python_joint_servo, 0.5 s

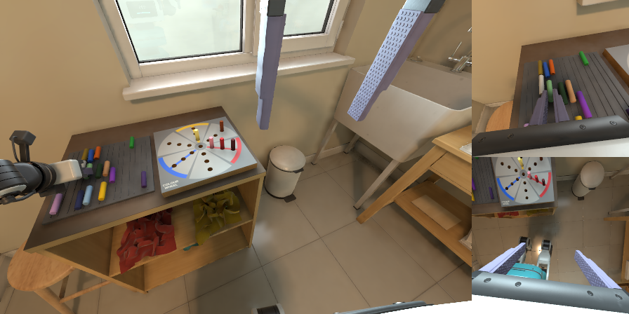R joints 148 35 -108 102 -42 98 -117, 343 -147 324, 0 0 -100, 0 -100 0, 128. L joints 89 75 -106 113 -141 52 -107, 565 406 31, 69 15 -71, 22 -98 0, 14. Torso joints 259. Base. Camera 150 -12 451, 70 -10 -71, -15 -99 0
right.servo_j([2.581, 0.611, -1.889, 1.781, -0.726, 1.715, -2.045])
right.gripper.move(0.128)
left.servo_j([1.556, 1.301, -1.854, 1.970, -2.469, 0.912, -1.867])
left.gripper.move(0.014)
torso.move(0.259)
base.move(0.000, 0.000, 0.000)

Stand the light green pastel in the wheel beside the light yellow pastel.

left.servo_j([1.702, 1.206, -1.804, 1.917, -2.154, 1.074, -1.822])
left.gripper.move(0.010)
